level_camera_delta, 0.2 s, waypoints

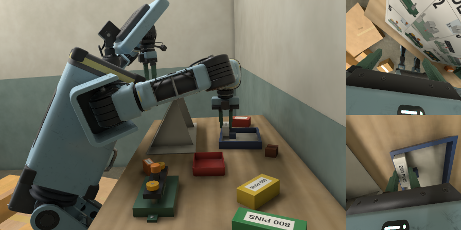R 200 343 1150, -1 100 1, 98 1 -21, 26. L -114 138 1304, 0 100 0, 36 0 -93, 110. Base. Camera 1261, -2 24 97, 100 8 0

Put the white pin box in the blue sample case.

R499505501500500500489
